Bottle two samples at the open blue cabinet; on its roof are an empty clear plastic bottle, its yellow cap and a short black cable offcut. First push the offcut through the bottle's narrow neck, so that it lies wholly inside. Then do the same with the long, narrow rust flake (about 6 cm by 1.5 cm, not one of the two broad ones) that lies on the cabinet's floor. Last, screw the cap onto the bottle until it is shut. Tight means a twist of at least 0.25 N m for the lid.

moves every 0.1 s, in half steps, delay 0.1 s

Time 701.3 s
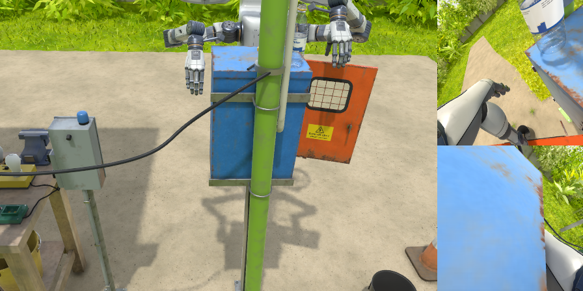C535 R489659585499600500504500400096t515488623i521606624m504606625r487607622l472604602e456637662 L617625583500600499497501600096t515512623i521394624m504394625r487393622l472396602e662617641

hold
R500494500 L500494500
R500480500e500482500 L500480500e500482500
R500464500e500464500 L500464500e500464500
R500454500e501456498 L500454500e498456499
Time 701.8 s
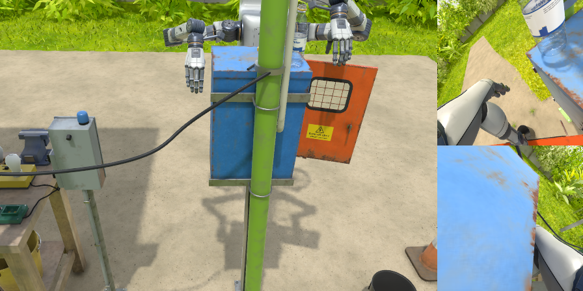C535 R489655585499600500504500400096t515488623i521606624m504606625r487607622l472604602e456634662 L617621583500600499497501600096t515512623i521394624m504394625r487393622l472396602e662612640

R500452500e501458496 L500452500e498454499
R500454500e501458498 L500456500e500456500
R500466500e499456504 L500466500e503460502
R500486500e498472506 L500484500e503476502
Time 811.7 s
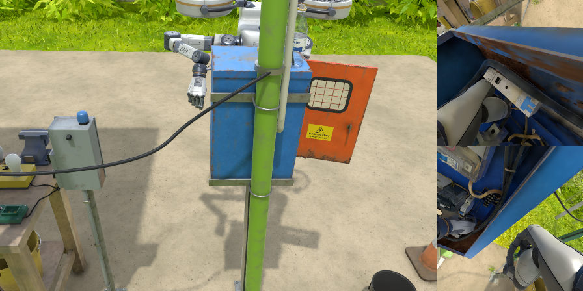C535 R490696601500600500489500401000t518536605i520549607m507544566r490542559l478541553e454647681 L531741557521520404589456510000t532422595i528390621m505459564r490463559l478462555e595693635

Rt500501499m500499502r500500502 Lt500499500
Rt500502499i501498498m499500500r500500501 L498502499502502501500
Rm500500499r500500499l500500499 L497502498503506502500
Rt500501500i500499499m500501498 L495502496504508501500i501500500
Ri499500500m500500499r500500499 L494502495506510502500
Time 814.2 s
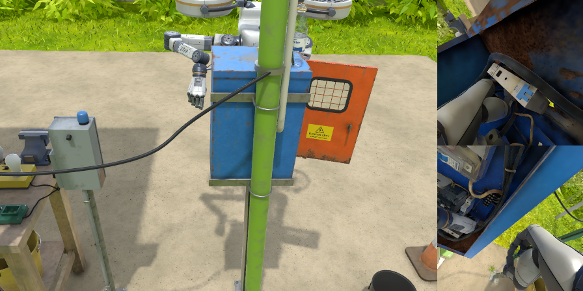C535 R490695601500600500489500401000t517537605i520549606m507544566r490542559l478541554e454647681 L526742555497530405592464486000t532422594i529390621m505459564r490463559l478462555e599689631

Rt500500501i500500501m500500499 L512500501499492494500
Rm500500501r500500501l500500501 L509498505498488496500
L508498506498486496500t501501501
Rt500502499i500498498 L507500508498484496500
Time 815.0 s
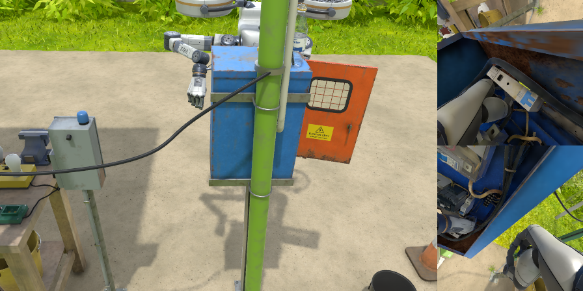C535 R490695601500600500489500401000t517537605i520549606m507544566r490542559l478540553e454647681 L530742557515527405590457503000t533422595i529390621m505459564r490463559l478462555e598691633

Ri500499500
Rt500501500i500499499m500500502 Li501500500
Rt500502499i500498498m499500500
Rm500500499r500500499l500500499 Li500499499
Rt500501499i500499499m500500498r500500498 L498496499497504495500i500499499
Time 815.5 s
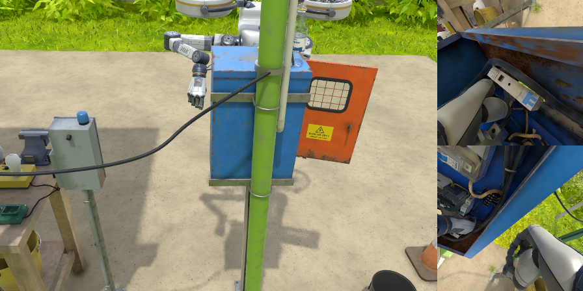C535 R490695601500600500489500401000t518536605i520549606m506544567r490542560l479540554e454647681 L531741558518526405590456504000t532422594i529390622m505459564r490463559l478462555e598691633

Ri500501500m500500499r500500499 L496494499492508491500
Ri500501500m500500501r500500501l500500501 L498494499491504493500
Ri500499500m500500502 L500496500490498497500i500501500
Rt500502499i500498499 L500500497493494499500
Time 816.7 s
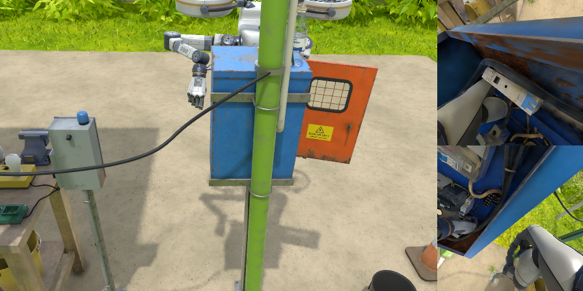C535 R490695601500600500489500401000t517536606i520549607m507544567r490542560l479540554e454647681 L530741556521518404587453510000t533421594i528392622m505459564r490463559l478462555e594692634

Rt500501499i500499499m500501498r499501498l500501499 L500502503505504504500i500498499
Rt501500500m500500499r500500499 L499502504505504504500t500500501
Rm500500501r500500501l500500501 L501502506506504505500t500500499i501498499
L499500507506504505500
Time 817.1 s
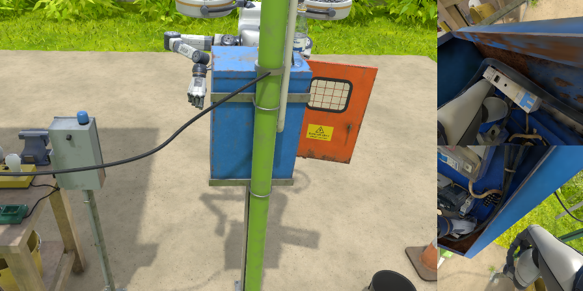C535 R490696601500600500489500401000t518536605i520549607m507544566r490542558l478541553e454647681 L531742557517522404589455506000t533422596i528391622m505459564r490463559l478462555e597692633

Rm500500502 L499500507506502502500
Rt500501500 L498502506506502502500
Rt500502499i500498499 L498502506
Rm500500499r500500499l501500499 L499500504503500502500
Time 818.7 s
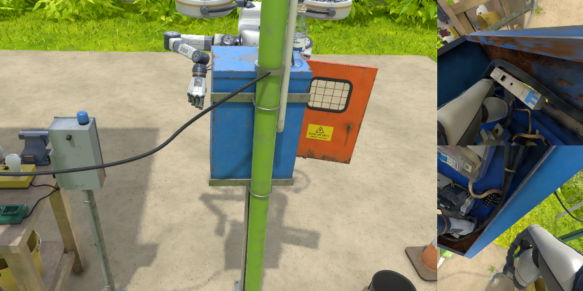C535 R490695601500600500489500401000t518536606i520549607m507544567r490542559l479541553e454647681 L529741558507525404590456495000t533422594i529390621m505459564r490463559l478462555e601691632

Rt500502499i500498499 L491500495497518500500
Rm500500499r500500499l500500499 L494502495498516499500
Rm500501498 L495504496502510501500
Rt500500499i500499500 L498508496505502504500
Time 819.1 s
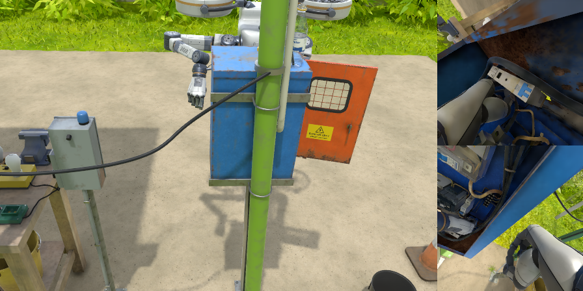C535 R490695601500600500489500401000t518537606i520549607m507544567r490542559l478541554e454647681 L527741557497524403589456486000t533422594i529390621m505459564r490463559l478462555e602690630

Rm499500500l501500500 L502508501506492505500
Rm500499502r500500501l501500501 L508504503508486506500
L509502505506484505500
Rt500502500i500498499m500500501 L512502504502482501500
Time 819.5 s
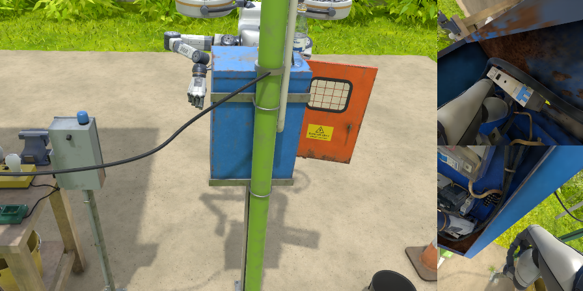C535 R490695601500600500489500401000t517536605i520549607m507544567r490542559l479540554e454647681 L528742557502529404591460490000t533422594i529390621m505459564r490463559l478462555e601691631

Rm500501499r500501499l500500499 L509498505497482498500
Rm500501498 L506496502496484492500
Rt501500500i500500499 L504496501499488492500
Rm500500501r500499500l500500501 L506498499501490493500
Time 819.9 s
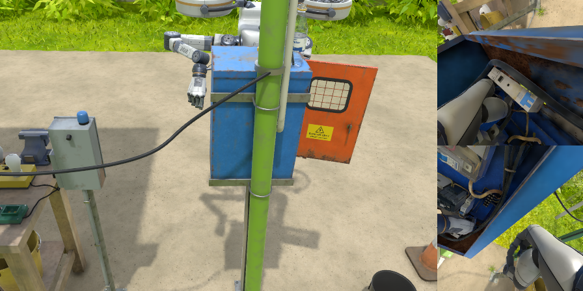C535 R490695601500600500489500401000t517537606i520548607m507544566r490542559l479540553e454647681 L530742558515527405591458502000t533422594i529390621m505459564r490463559l478462555e599692633

Rr500499501
Ri500499500 L500498500498498499500
Rt500502499i500498499 L500500500
Rm500500499r499501499l500500499
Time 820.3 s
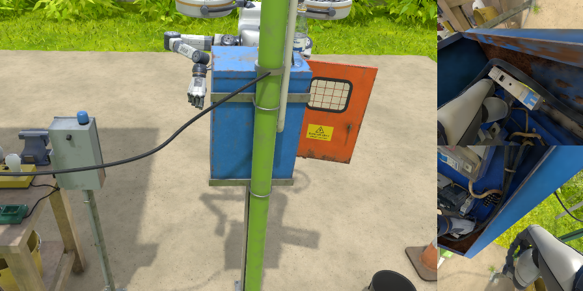C535 R490695601500600500489500401000t518536606i520549607m507544567r490541560l478540554e454647681 L531741558519527405589455505000t533422594i529390621m505459564r490463559l478462555e598692633

Rm500500498r499501498
Rt499500500i500499500m500500499 L499498502497500498500
Rt499500500i500500501m500500501r500500501l501500500 L498494503489502494500
Rt500501500i500500501l501500501 L497494500487504495500
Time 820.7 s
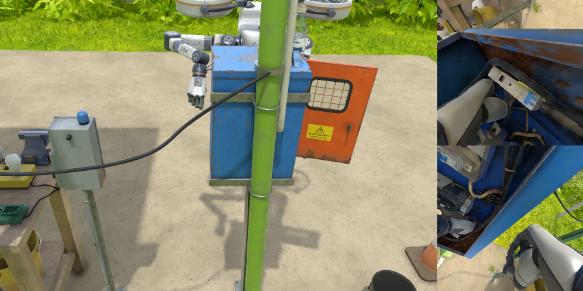C535 R490695601500600500489500401000t517536605i520549607m507544566r490542558l478540553e454647681 L531741558519523404588454506000t533422594i529390621m505459564r490463559l478462555e597692634

Ri500499499m500500502r500499502 L498496493490504497500
Rt501502499m499500500r500499500 L497500490494502498500
Ri501498498m500500499r500500499l500500499 L499500492496498499500
Rt501500500i500500499 L498502493499496502500i500501501
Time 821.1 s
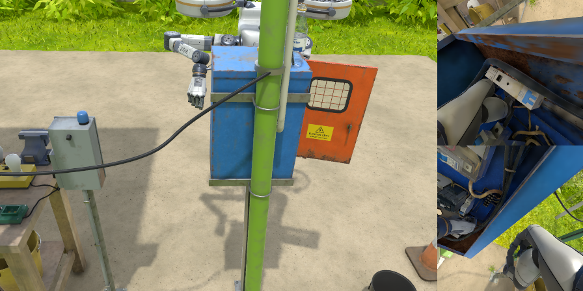C535 R490695601500600500489500401000t518537605i520549607m506544567r490541560l479540554e454647681 L530740557518517403588452508000t533422594i529390621m505459564r490463559l478462555e596692634

Rm500499500l501500500 L499502494500494503500
Rm500500501r500500501l501500501 L501502496502494504500i499501501
Rt500501500i500499500m500500502 L501504496505494504500
Rt500502499i501498499m500501500r500500501 L501506496505494504500t500500502m501500500
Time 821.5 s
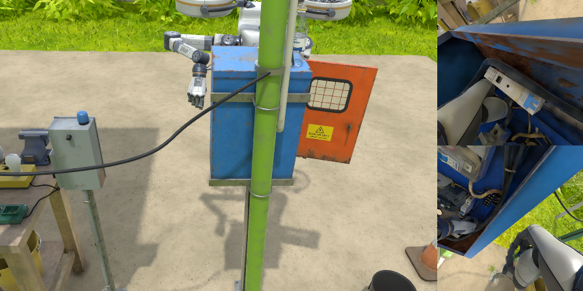C535 R490695601500600500489500401000t518536606i520549606m507544567r490542560l479540554e454647681 L530741556521519404588455510000t533422593i529390622m505459564r490463559l478462555e594692635

Rm500500499r500500499l500500499 L501506496505494504500m501501500
Ri500498499m500500498r500500498l500501498 L501504496506498502500t500501502
Rt499500500i499500500l500501499 L500502497506504502500
Rt500499500m500500501r499500500l500500501 L500502500505506504500i501498499
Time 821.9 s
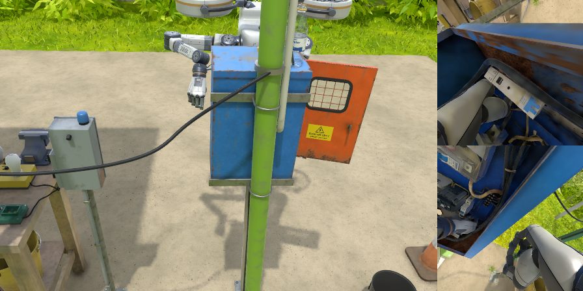C535 R490695601500600500489500401000t518537605i520549606m507544566r490542559l478541553e454647681 L530742556521523405589456509000t533422595i527392622m506460564r490463559l478462555e594692635

Rr500500501 L500500500505508504500
Rt500501500i500499500r500500502 L500500503505508504500i502497499
Rt500502499i500498499r501500500l501500500 L499500504506508505500i502497499
Rm500500499r500500499l501500499 L499502502505506504500t500500499i502497499
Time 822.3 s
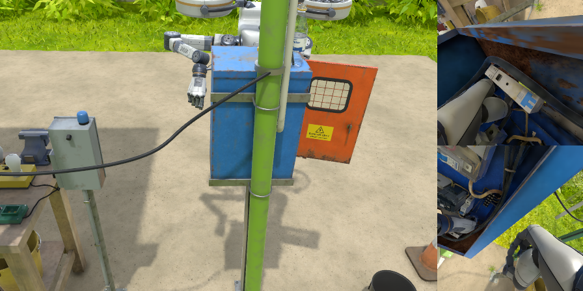C535 R490695601500600500489500401000t518536605i520549607m507544567r490542560l478541554e454647681 L530742556514528405591459501000t533422595i528391622m506460564r490463559l478462555e598692633

Rm500500498
Rt501500500i500499500m500500499
Rt500500501i500499500m500500501 Li502497498
Ri500499500r500500501l500500501
Ri500500499 L499498502495504493500
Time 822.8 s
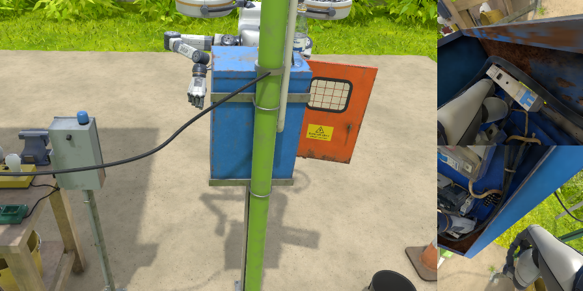C535 R490695601500600500489500401000t518536606i520549607m507544566r490542559l479541553e454647681 L530742556513529405592460500000t533422594i528391622m506460564r490463559l478462555e598692633

Rt500502499i500498499 L496494502490506490500
Rm500500499r500500499l500500499 L496492499491506493500i502498499
L495494496494504498500
Rt500500499i500500499 L497498495499500504500
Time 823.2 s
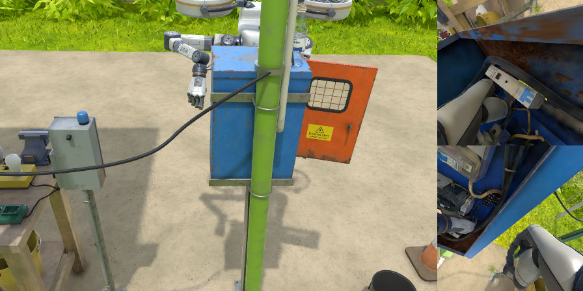C535 R490696601500600500489500401000t517536606i520548607m507544566r490542559l478541553e454647681 L529741556510522403590455499000t533422594i530388620m506460564r490463559l478462555e598692633

Rm500500501r500500501l501500500 L497502495504496508500i499501501
Rl501500501 L497504495504492511500
Rt500501500m499500502 L498504496506488512500i499502501
Rt500502499i500498499m499500500 L501506496507486513500t500500501
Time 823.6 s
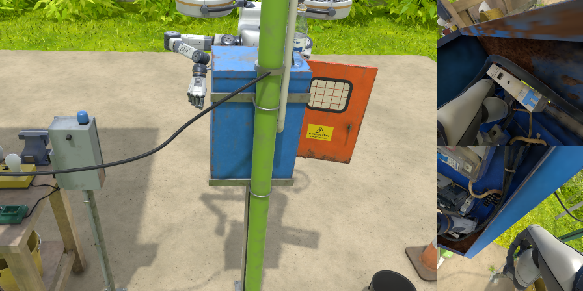C535 R490695601500600500489500401000t517536605i520549606m507544567r490542560l479540554e454647681 L528741556513526404592462502000t533422594i530389621m506460564r490463559l478462555e596693634

Rm500500499r500500499l500500499 L500506497507486513500
Rm500501498r500501498 L498506496505490509500i499501501m499499500
Rt500500501i500500501 L498504496505494504500
Rm500500501r499500500l500500501 L497504495504494501500t500501503
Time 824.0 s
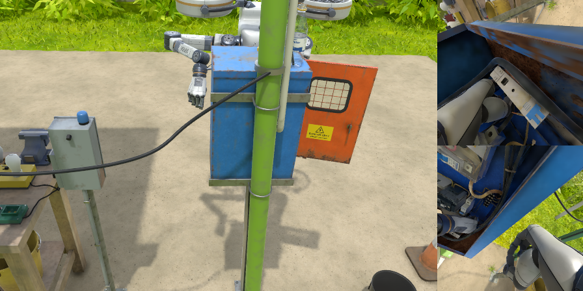C535 R491695601500600500489500401000t517537605i520549606m506544566r490542558l479540553e454647681 L529742556517532407595469507000t533421593i529390621m505460564r490463559l478462555e595693635

Rr500499501 L497504495503496500500i499501500
Rt501502499i501498499 L498502496500502497500
Ri500498498m500500499l501500500 L498500496498508493500t499502504
Rr500501499l500501499 L497498498496514492500t499503504m501500500
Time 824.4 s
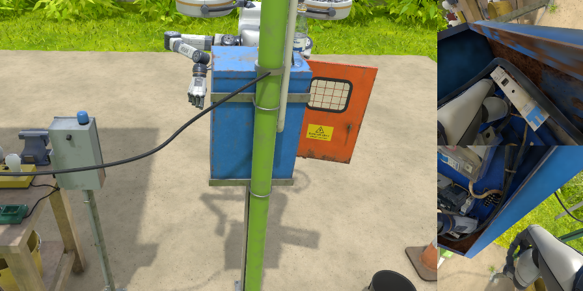C535 R490696601500600500489500401000t518536606i520548607m507544567r490541559l478540554e454647681 L528743555515534407595468503000t533421593i528391622m505459564r490463559l478462555e595692634

Rt500500499i499500500l500500499 L498496499495518491500i501499500
Rt500501500m500500501r499500500l501500500 L498496499495518491500m501501500
Rt500501500r500499501l501499501 L500496497496518492500i501498499
Rt500501500m500500502 L501498496499512494500
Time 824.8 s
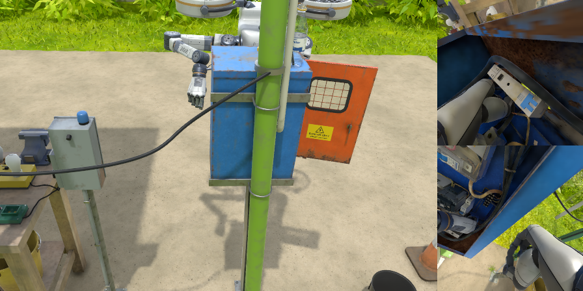C535 R490695601500600500489500401000t518536606i520549607m507544566r490542559l479540554e454647681 L527742556504531405592463491000t533422596i528391622m506460564r490463559l478462555e599691632

Rt500502499i500498499m499500500 Li502498499
Rm500500499r500501499l500501499 L502500497t499502501
Rm500500498 L502500497498500499500
Rt501500500i500500499m500500499 Li502498499
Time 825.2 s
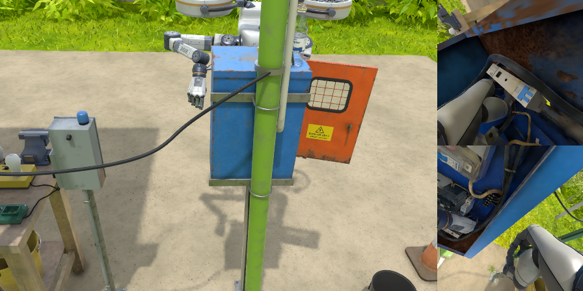C535 R490695601500600500489500401000t517537605i520549607m506544566r490542559l479540554e454647681 L527742556502531405592462490000t533422595i528391621m506460564r490463559l478462555e599690632

Rt501500500m500500501
Rr500499501l500499501 Lt499501501
Rt500501500i500499500m500500502 L503498500500498500500
Rt500502499i501498499m500501500 L504494501499496502500i502498500
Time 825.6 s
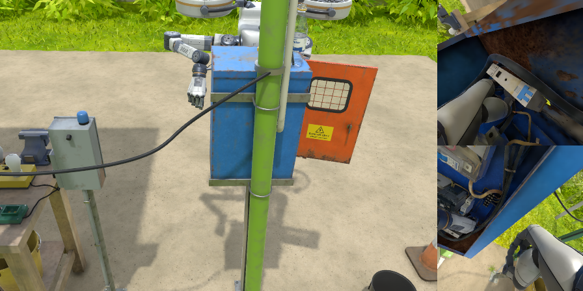C535 R490695601500600500489500401000t518536606i520549606m507544567r490541559l478540554e454647681 L527742556502530405592462490000t532422595i529390621m506460564r490463559l478462555e600691632

Rm500500499r500501499l500501499 L506494505496490499500i500499500
Ri500498499m500500498 L509494512493486492500i499501501
Rt499500500i499500500m500500499 L508494516493484489500t501500500
Rt499500500m500500501r500500501l501500501 L510496516493484489500t501499499
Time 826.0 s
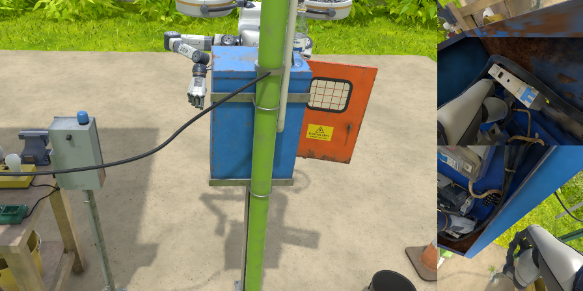C535 R490695601500600500489500401000t518537605i520549606m507544566r490542558l478541553e454647681 L529741557511526404591459499000t532423595i529389621m506460564r490463559l478462555e600693633

Rt500500501 L510496510497484490500
Rt500501500m500500502r500499502l501499501 L509496507504484488500
Rt501502499i501498499m499500500r499500500 L509496505509484489500
Rm500500499r499500499l500500499 L508496503510484490500
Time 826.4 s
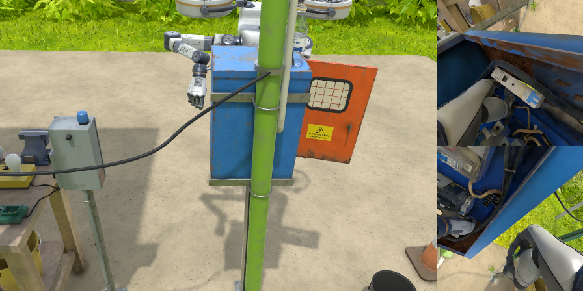C535 R490695601500600500489500401000t517537606i520549607m506544567r490542560l479540554e454647681 L532740560526526407586450510000t533422595i529390622m506460564r490463559l478462555e597692634

Ri500498499m500500498r500501498 L504496501506490492500
Rt500499500i499500500r500500499
Rt500499500m500500501
Rt500500501r500499501l500500501
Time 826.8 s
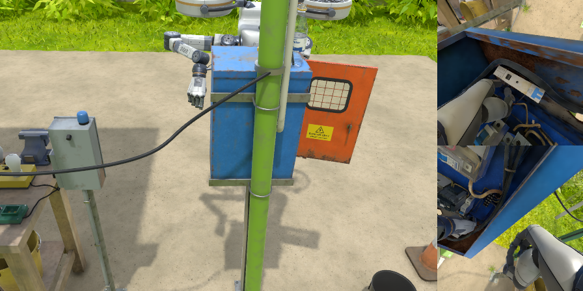C535 R490695601500600500489500401000t518536605i520549607m506544565r490542559l478541553e454647681 L533739560531527409584447513000t533422594i529390622m506460564r490463559l478462555e594691634

Rt500502499i500498499
Rm500500499r500501500l501500500 L497500500502506501500
Rr500501499l501500499 L496500499503516500500
Rt500501500i500499500r500501498 L494498498504522498500
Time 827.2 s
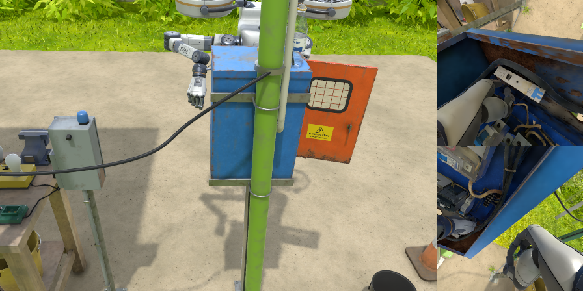C535 R490696601500600500489500401000t518537605i520549607m506544566r490542559l479541553e454647681 L532739560526528408585447507000t533422594i529390622m506460564r490463559l478462555e596691633

Rt501500500i500500499m500500501r500499500 L491498498505522497500
Rt501500500i500500499l500500501 L490498500502522497500
Rt500501500i500500499m500500502r500499502 L489498501499522494500
Ri500499500 L489498501498520493500
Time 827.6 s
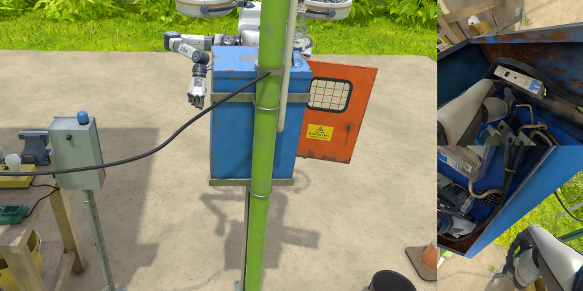C535 R490696601500600500489500401000t518536605i520549606m507544567r490541559l479541554e454647681 L530739560511529405583444492000t533422594i529390622m506460564r490463559l478462555e600689631

Rt500502499i500498499m500501500r500501500 L487498500498520493500
Rm500500499r500501499l500500499 L489498501499518494500
Rm500500498r500501498 L492498501499516494500
Rt500499500i500499500m500500499 L494502501498512496500
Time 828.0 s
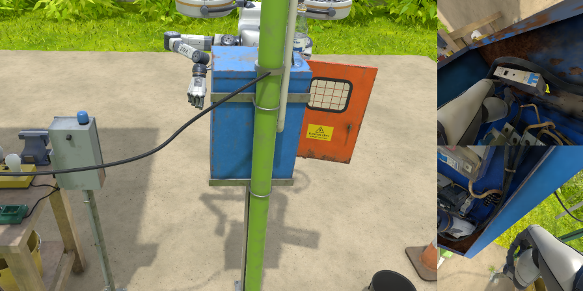C535 R490695601500600500489500401000t518537605i520549606m507544566r490542558l478541553e454647681 L526738560498528404578440481000t533422594i529390622m506460564r490463559l478462555e601687629

Rt500499500m500500501r499500500l501500500 L498506499498506499500
Rr500499501l501500501 L501506498502498504500
Rt500501500m500500502r500499502 L506506499504490508500
Rt500503499i500498499m499500500r500500501 L508506499504484511500i500499499
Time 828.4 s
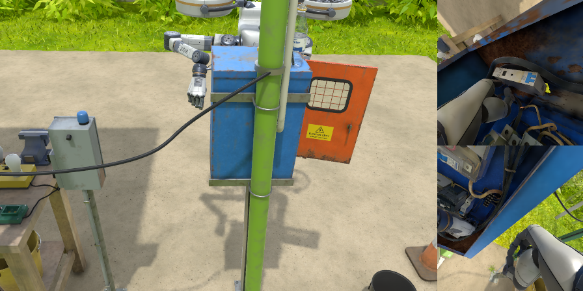C535 R490695601500600500489500401000t518536605i520549607m507544567r490541559l479541554e454647681 L527740560499529404580442482000t533422594i529390622m506460564r490463559l478462555e601688629

Rm500500499r500501499l500500499 L510506497504484511500
Rm500500498 L510504497504484511500
Rt501500500i500501500 L508504499503484510500
Ri500501500m500500501r500500501l500500501 L507504501500484510500i501501500
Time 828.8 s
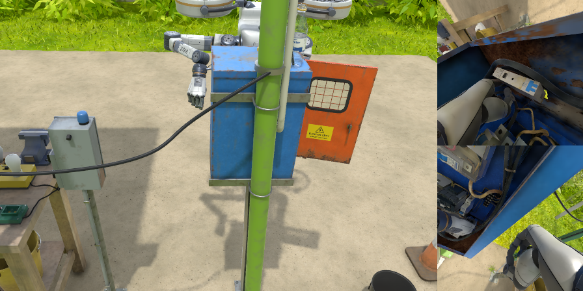C535 R490695601500600500489500401000t517537605i520549607m507544565r490542558l478541553e454647681 L529741560508532406586450490000t533422594i528389621m506460564r490463559l478462555e601691632

Ri500500499r500499501 L506504499500484510500
Rt500501500m500500502 L504504498498486506500
Rt500502499i501498499m499500500 L504502498494488501500
Rm500500499r500501499l501500499 L502500497493490499500i500501501
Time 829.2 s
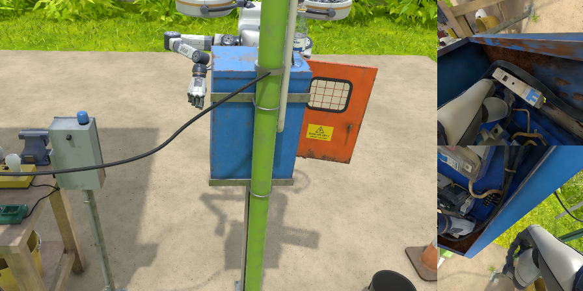C535 R490695601500600500489500401000t518537605i520549606m506544567r490541560l478541554e454647681 L531741559517531406589454501000t533422594i529391621m506460564r490463559l478462555e599693634

Ri500498499m500501498r500501498 L501502496494494501500
Rt500499500i499500500m500500499r500501499 L500502497494496501500
Rt500499500m500500501 L500500500497498500500i500499500
Rr500499501l500500501
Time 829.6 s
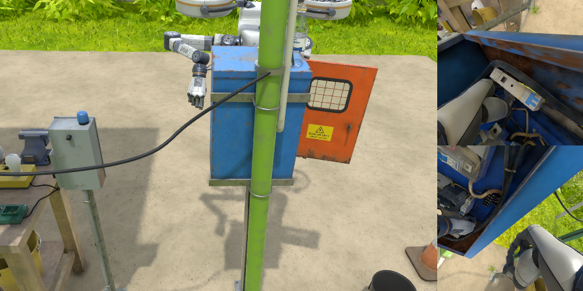C535 R490695601500600500489500401000t518536605i520549606m506544566r490542558l479541553e454647681 L531741559520528406589455506000t533422594i529391622m506460564r490463559l478462555e597694635

Rt500502499i500498499 L501500498
Rm500500499l500501500
Rr499501499
Rt500501500i500499500l500500499
Rt500500501i500500501 L501502496497500500500i500499499
Rm500500501r500500501l500499501 L502502494496498502500
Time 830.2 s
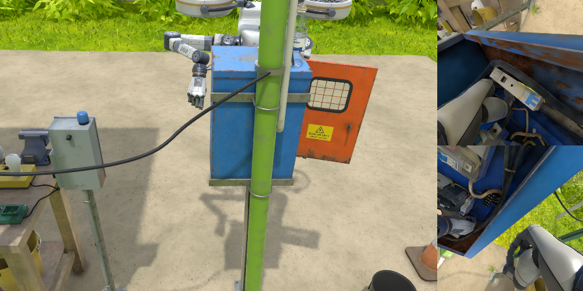C535 R490695601500600500489500401000t518536605i520549607m506544565r490542558l478541553e454647681 L531741558520527406589455506000t533422594i529390622m506460564r490463559l478462555e597694635

Rm500500502 L501502496496498502500
Rt500502499i500498499r500499501
Ri500498498m500501500r500500499l501500500
Rm500500498l501501499 Li501500500
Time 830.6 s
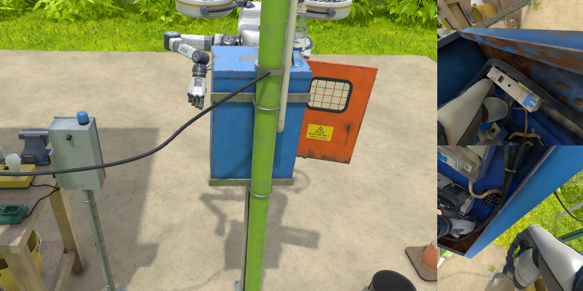C535 R490695601500600500489500401000t518536605i520548606m507544566r490542559l479541553e454647681 L531741558520525405589456507000t533422594i529390621m506460564r490463559l478462555e597695636

Rt500501499i500499499r500501498
Rt501500500i500501500m500499500r500500499
Rt501500500i500501500m500500501r500500501l500499501 L499498502494500498500i500500501
Rt500501500i500499500m500500502r500499502 L499494502490500497500
Rt500502499i500498499 L497496500492502501500
Rm500500499r500500499l500500499 L495500493496502505500i500501500
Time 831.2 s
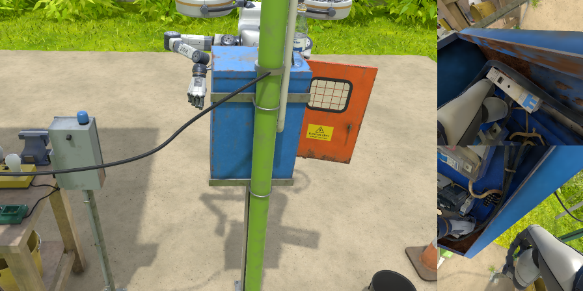C535 R490696601500600500489500401000t518536605i520549607m507544567r490542560l478540554e454647681 L531740558521521404589455509000t533422594i529389622m506460564r490463559l478462555e597695637

L495502491502500507500i500499499
Rt500500501i500499500 L493500492504498508500
Rt500500501m500500501r500500501l501500501 L495500493504496508500i499500499e491490495
Rt499500500 L495502493504496508500e491488493
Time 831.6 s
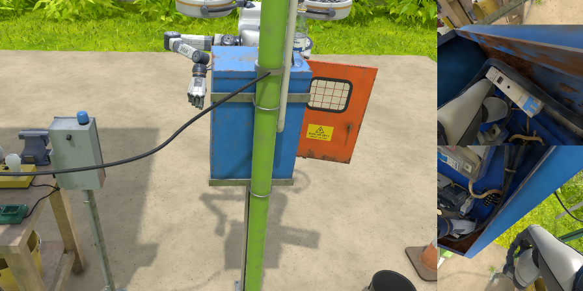C535 R490695601500600500489500401000t518536606i520549607m507544566r490542558l478540553e454647681 L530741556520523405591460509000t533422594i530389621m506460564r490463559l478462555e595694636

Rt500501499m500500502 L497502495505496507500m499500500e492492497
Rt500502498i500498498m499500500 L498504496506496505500i498502501
Rm500501499r500500499l500501499 L498506496506494505500t500501502m499499500
Rt500501499i500499499m500501498r500501498 L500506497506494505500
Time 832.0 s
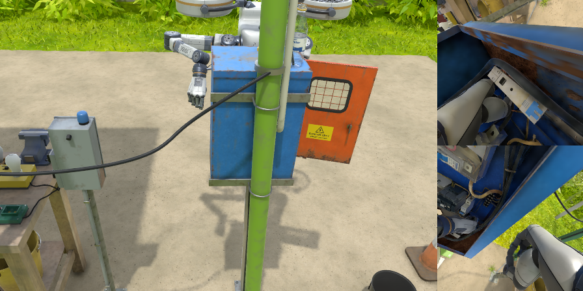C535 R491695601500600500489500401000t517537605i520549607m506544567r490542560l479540554e454647681 L530742556521528406592463509000t533421593i529390621m505460564r490463559l478462555e594693636

Rt500500501i500500501m500500499r500500499 L501504498503498502500
Ri500500501m500500501r500500501l500499501 L500500500501502498500
Ri500500499m500499502 L502500501501506496500t499501502m501500500
Rt500502499i500498498 L503500502498508496500i501500500
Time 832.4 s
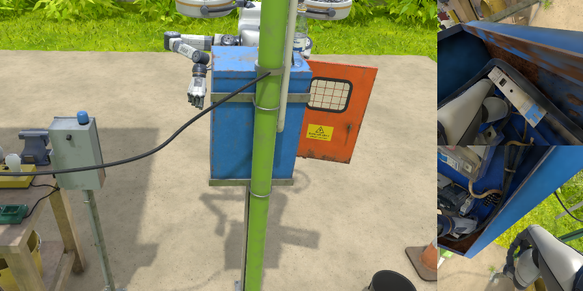C535 R490696601500600500489500401000t517536606i520549607m507544566r490542559l478540554e454647681 L530743556519530407593463507000t533422595i527392622m505459564r490463559l478462555e595693635

Rm500500499r500500499l501500499 L503498502498508496500t499500500
Rl501501499 L502498504501508496500t500500499
Rt501500500i500499500 L500500503501508496500i502499500
Ri500500501m500500501 L500500503500508497500
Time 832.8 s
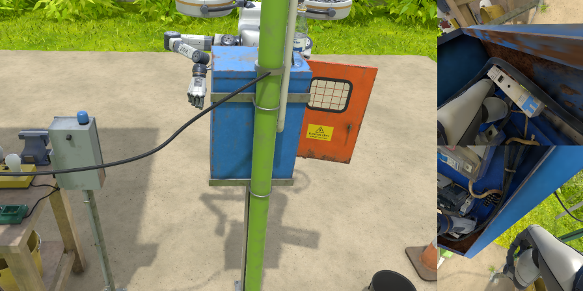C535 R490695601500600500489500401000t517537606i520549606m507544566r490542559l479541553e454647681 L530742557514529405592461502000t532422595i528392622m506459564r490463559l478462555e598693634

Ri500500501r500500501l500500501 L500500503501506498500
Ri500500499m500500502 Li502498500
Rt500502499i500498498 Li502497499
Rm500500499r500500499l500500499
